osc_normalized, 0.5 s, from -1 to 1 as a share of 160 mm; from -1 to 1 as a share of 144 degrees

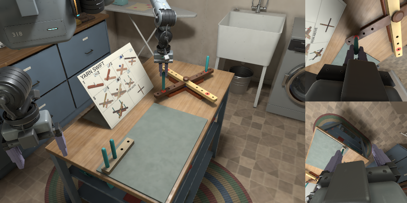R 659 -10 332, 0 0 -100, 0 -100 0, 94. L 145 538 169, 0 0 -100, 41 91 0, 17. Base. Camera 1119 132 789, -75 26 -61, 35 94 -3

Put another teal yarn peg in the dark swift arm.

[0.000, 0.000, 0.000, 0.000, 0.000, 0.000, -1.00, 0.002, -0.003, -0.023, 0.000, 0.000, 0.000, 0.67, 0.000, 0.000, 0.000]
